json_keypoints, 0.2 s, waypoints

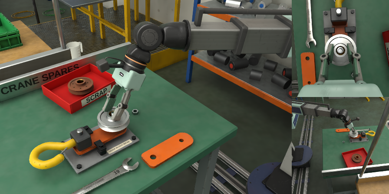R 782 -331 96, 53 -1 -85, -1 -100 0, 34. Base. Camera 1075 203 581, -49 -64 -59, -79 61 0
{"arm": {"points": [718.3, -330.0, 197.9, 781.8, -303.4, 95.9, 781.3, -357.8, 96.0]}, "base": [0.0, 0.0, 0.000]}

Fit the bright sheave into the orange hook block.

{"arm": {"points": [717.4, -329.3, 192.8, 780.9, -307.6, 90.9, 780.6, -352.3, 90.9]}, "base": [0.0, -0.3, 0.000]}
